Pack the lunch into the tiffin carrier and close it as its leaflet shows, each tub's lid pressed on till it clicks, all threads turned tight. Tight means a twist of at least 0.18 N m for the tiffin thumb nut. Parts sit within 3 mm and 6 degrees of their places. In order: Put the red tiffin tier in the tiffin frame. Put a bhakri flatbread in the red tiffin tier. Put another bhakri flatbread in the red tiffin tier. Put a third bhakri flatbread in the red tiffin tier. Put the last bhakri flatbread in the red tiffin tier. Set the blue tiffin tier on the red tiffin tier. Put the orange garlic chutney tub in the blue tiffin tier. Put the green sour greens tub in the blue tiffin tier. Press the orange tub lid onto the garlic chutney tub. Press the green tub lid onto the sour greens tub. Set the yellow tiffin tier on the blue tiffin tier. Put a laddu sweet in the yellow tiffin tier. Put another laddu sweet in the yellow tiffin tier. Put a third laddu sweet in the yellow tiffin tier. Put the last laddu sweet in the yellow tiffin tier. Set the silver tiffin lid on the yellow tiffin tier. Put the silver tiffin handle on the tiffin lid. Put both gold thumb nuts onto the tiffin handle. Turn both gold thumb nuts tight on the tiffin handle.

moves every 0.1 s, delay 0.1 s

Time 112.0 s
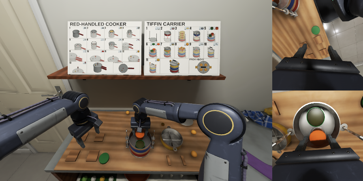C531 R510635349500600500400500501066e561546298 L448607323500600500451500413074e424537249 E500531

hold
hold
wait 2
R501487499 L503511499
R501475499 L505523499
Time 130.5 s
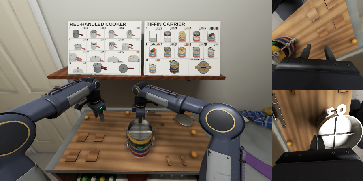C531 R509616358500600500498500400004e565550303 L448608356500600500420500560047e435539279 E500531

R501508499
R500508499
R500508499
R500505499
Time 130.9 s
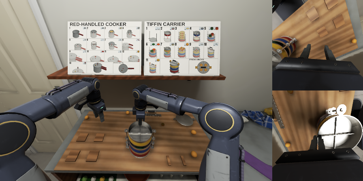C531 R509620358500600500498500400004e566551304 L448608356500600500420500560047e435539279 E500531

R500502499
hold
hold
hold
R501502499
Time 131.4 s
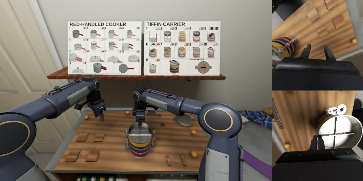C531 R509621358500600500498500400004e565551304 L448608356500600500420500560047e435539279 E500531

R501506499
R501508499
R500506499
R500503499
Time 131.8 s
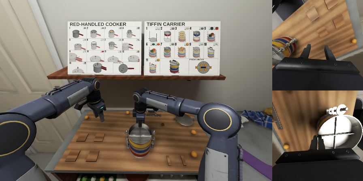C531 R510624358500600500498500400004e566551304 L448608356500600500420500560047e435539279 E500531

hold
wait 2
R500500499501500500516
hold
R500500499500500500500
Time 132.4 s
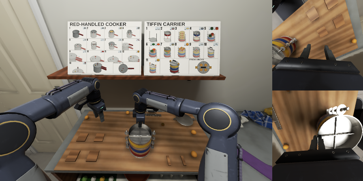C531 R510625358500600500498500400004e566551305 L448608356500600500420500560047e435539279 E500531

hold
hold
R501499499
hold
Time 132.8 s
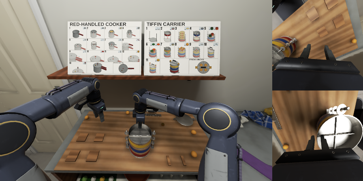C531 R509625358500600500498500400020e566551305 L448608356500600500420500560047e435539279 E500531

hold
hold
R500487499 L507507505502500499500
R500475498 L515515513503500498500
R501467498500501500500 L522523522504500497500
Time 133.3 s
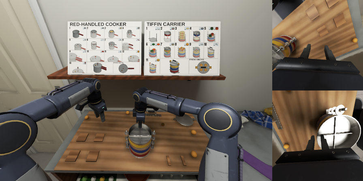C531 R510620358500600500498500400020e566550303 L451611359502600502420500560047e436540281 E500531

R505466498500503500500 L526527529505500497500
R518472493500508500500 L529528534506500496500e516511529
R533482487500511500527 L529525538506500496500
R545492482500512500500 L528521540507500496500
